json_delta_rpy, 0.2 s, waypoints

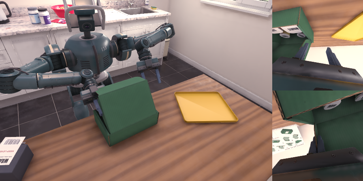R 531 -120 982, 96 -3 -28, 4 100 4, 3. L 475 175 998, 73 -12 -67, 31 94 17, 61. Base. Camera 1010 -261 1473, -67 42 -61, 51 86 3

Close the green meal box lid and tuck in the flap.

{"right": {"position": {"x": 0.6, "y": -0.1, "z": -1.9}, "rotation": {"roll": -0.4, "pitch": 0.4, "yaw": -0.2}, "grip": 0.04}, "left": {"position": {"x": 9.5, "y": 9.2, "z": 32.3}, "rotation": {"roll": 8.2, "pitch": 8.3, "yaw": -14.5}, "grip": 0.74}, "base": {"forward": -0.1, "left": 0.0, "turn_left": 0.0}}
